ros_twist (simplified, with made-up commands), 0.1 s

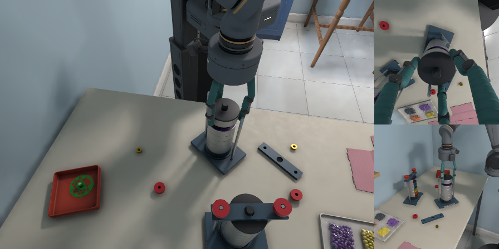R 398 -269 196, 0 0 -100, -93 37 0, 74. Base. Camera 668 -539 657, -50 30 -81, 54 84 -2

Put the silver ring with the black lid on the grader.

twist: {linear: {x: 0.000, y: 0.000, z: 0.000}, angular: {x: 0.00, y: 0.00, z: 0.00}}
gripper: {position: 0.064}
cmd_vel: {linear: {x: 0.000, y: 0.000}, angular: {z: 0.00}}
